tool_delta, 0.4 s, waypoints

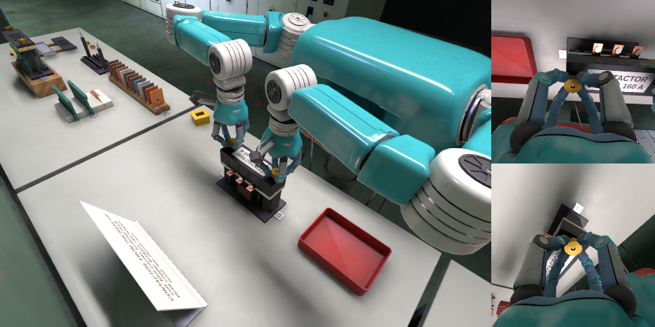R -24 439 528, 0 100 1, 85 -1 53, 20, tips 0 -17 123, 17 0 123, 0 17 123, -17 0 122. L 85 441 422, 0 100 0, -100 0 -8, 20, tips 0 16 122, 17 0 122, 0 -17 122, -17 0 122. Base. Camera 588, 2 70 71, 100 -3 0

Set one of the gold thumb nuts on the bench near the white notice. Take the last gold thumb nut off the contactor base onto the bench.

R500500498500500389485t500512494i481500490m500480489r518500490 L500500499501500389485t500488493i481500490m500519490r518500491 B500500500
